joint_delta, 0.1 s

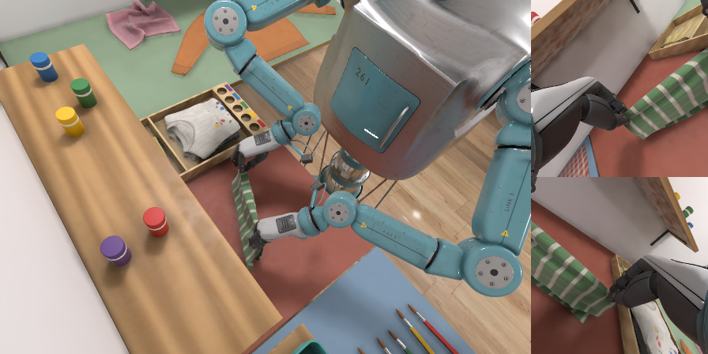R joints 81 17 -124 119 24 -107 141, 400 -118 113, 23 -11 -97, 88 -41 25, 0, tips 15 38 125, 22 51 126, 4 51 126. L joints 49 38 -76 109 8 -52 59, 491 77 113, 23 -10 -97, -88 41 -25, 0, tips 16 -39 125, 23 -51 126, 5 -49 124. Torso joints 352. Base. Camera 715 248 866, -39 -35 -85, -79 61 11

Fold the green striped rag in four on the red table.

R483491507508505486506500t503532485i497481491m501490494 L489516498523502490501501t503470486i496520490m500506496
